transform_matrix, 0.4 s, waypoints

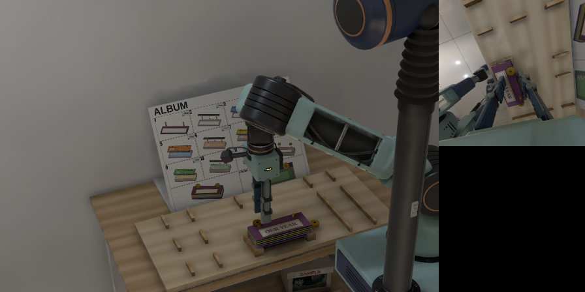R 414 193 110, 0 0 -100, 100 -5 0, 36. Base. Camera -927 765 1214, 80 -28 -53, -36 -93 -5
matrix: 0.053 0.999 -0.002 0.414 0.999 -0.053 -0.004 0.193 -0.005 -0.002 -1.000 0.110; gripper: 0.036
base: 0.000 0.000 0.000

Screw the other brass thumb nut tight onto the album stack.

matrix: -0.737 0.676 -0.007 0.411 0.676 0.737 -0.003 0.148 0.003 -0.007 -1.000 0.119
